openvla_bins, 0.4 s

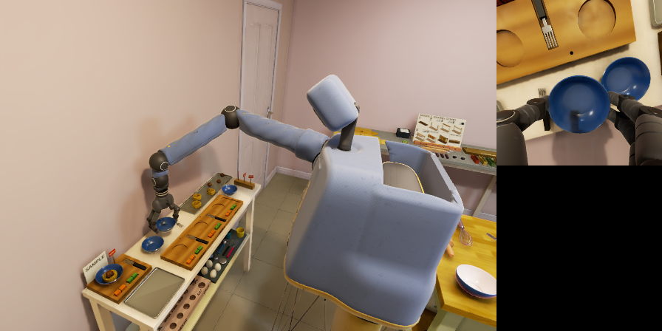R -424 297 1385, -5 89 46, -68 30 -66, 91, tips 0 -59 176, 15 55 178, -15 55 178. Base. Camera 994, 5 -89 -46

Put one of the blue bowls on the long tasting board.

177 157 72 128 128 128 128 128 128 128 128 128 128 128 128 128 128 128 128
